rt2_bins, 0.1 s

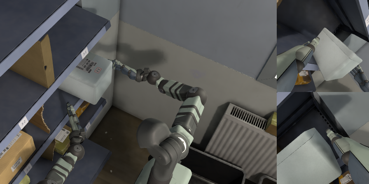R 491 -505 393, 51 86 2, 86 -51 2, 25, tips 47 87 62, 23 120 81, 4 129 85, -15 122 81. L 487 -258 402, -14 -99 -1, -99 14 6, 25, tips 47 -87 62, 22 -120 82, 3 -128 86, -15 -122 81. Camera 2 474 1715, 20 -57 -80, -88 -46 10

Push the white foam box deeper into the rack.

0 112 128 128 129 130 128 178 128 128 128 128 128 128 128 128 128 128 128 128 124 137 128 128 134 134 177 128 128 128 128 128 128 128 128 128 128 128 128
